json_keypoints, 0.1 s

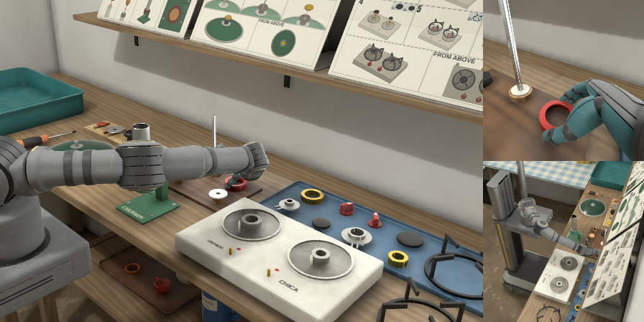R 643 -54 848, -6 60 -80, 99 11 0, 54, tips 13 4 105, 18 71 105, 3 71 105. Base. Camera -252 -895 1499, 66 61 -43, 69 -73 2
{"arm": {"points": [650.1, -126.3, 943.9, 605.7, -58.4, 848.1, 679.4, -50.2, 848.4], "thumb": [12.9, 4.3, 104.6], "index": [17.9, 70.8, 105.4], "middle": [3.2, 71.4, 105.0]}, "base": [0.0, 0.0, 0.000]}

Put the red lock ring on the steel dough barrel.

{"arm": {"points": [650.3, -126.3, 958.1, 613.4, -57.7, 862.5, 670.3, -51.1, 862.4], "thumb": [16.0, 46.6, 94.2], "index": [16.8, 44.2, 99.6], "middle": [3.2, 56.4, 102.0]}}
